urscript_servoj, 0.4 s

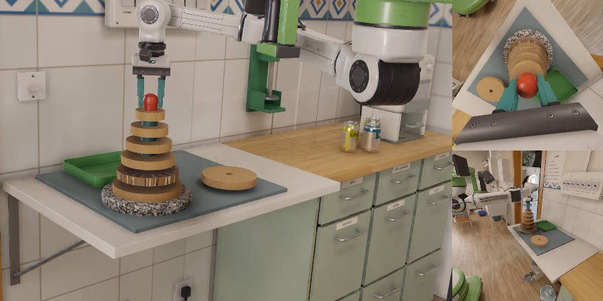R joints -1 96 -87 59 -87 96 -105, 836 341 283, 0 0 -100, 24 97 0, 40. Torso joints 513. Base. Camera -682 730 586, 90 -36 -26, -35 -93 7
servoj([-0.0165, 1.6732, -1.5218, 1.0378, -1.5122, 1.6673, -1.8374])
rq_move(147)
set_torso([0.513])
set_base([0.000, 0.000, 0.0000])

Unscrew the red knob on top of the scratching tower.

servoj([-0.0143, 1.6711, -1.5158, 1.0438, -1.5164, 1.6669, -2.7111])
rq_move(107)
